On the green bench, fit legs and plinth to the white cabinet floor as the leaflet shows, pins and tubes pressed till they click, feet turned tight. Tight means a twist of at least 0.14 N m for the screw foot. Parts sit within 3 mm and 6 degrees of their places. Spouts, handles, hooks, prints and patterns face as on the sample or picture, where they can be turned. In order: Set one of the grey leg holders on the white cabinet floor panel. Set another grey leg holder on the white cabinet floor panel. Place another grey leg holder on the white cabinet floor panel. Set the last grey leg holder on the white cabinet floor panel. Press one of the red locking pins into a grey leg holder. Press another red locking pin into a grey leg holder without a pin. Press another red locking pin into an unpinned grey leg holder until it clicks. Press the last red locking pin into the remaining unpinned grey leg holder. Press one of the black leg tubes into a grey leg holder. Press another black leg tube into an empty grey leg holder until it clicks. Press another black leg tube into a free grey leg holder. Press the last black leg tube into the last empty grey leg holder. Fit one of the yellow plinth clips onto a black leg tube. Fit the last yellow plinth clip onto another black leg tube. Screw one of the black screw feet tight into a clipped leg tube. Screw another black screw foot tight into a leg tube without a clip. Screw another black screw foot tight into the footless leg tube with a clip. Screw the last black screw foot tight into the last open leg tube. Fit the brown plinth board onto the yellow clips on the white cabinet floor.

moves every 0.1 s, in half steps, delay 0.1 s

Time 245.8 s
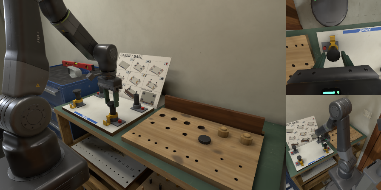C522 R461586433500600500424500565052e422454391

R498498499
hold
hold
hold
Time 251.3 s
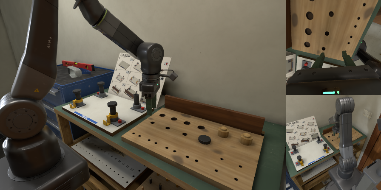C522 R508585410500600501477500403059e447460389

R603524449498424499500
R603524449500424497500
R602522447501426498500
R598520449500428500500
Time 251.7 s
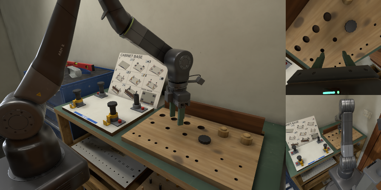C522 R529590400499600500527500404059e464469388

R591520455498432499500
R569514466500448497500
R544508477500466497500
R517502490500484497500
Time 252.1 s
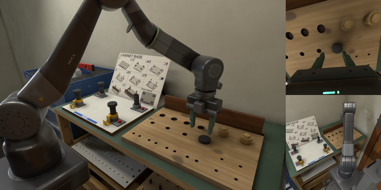C522 R552595389499600500574501433059e479479385

R504500498500496500500
hold
R497498500
hold
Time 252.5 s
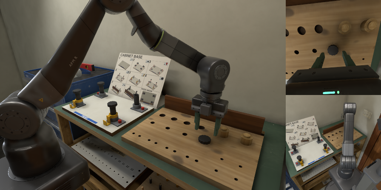C522 R554595387499600500579501438059e481481384

hold
hold
R494496501
hold
hold
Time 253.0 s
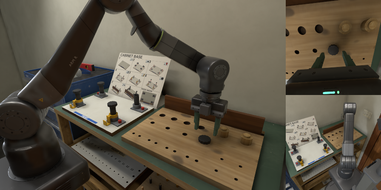C522 R554595387499600500579500438059e480480384

hold
R497520500
R497542500
R497548500
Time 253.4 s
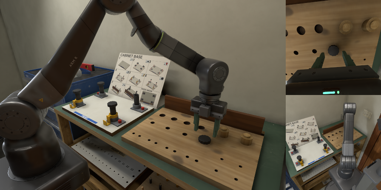C522 R554597387500600500579500438059e481481384

R498540499500500500460
R497522500500500500460
R497504500500500497460
hold
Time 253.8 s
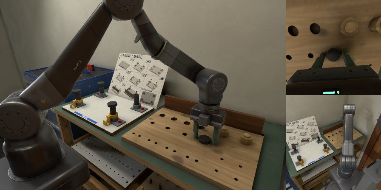C522 R554606388499600500579500438059e485485385

R496498499500500500460
R498498499500500500490
R498494499500500500490
R497478500500500500490
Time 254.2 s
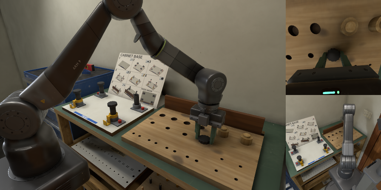C522 R554605387500600500579500438043e485485386

R494458505500494500500
R472446529500468500500
R448444556500438500500
R432454574500416500500
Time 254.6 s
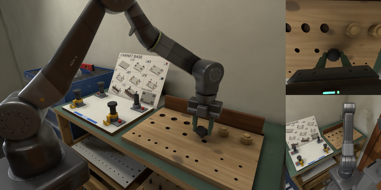C522 R550597392500600500588500453043e480480386

R426466582500406500500
R424474586500404500500
R424476586502402501500
R424476586502402501500
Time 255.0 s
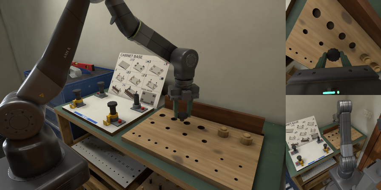C522 R534590410500600500598500522043e466472393

R424476586500402500500
R423476587500402500500
R421476586500402500500
R422474585502402501500
